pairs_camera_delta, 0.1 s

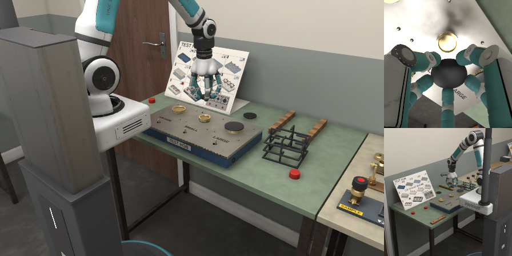R 51 -130 1214, 3 89 46, 69 31 -65, 45, tips 0 -28 146, 29 -9 146, 18 26 146, -18 25 146, -28 -8 146. Base. Camera 632, -3 -88 -47

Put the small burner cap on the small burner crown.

position x=-5 y=+13 z=+15 rotation rx=+0.3 ry=-0.9 rz=+0.2 grip=-15 thumb thumb_x=+0 thumb_y=+7 thumb_z=-2 index index_x=-10 index_y=+4 index_z=-4 middle middle_x=-6 middle_y=-8 middle_z=-4 ring ring_x=+6 ring_y=-8 ring_z=-3 little little_x=+7 little_y=+4 little_z=-3 | base forward=+0 left=+0 turn_left=+0.0
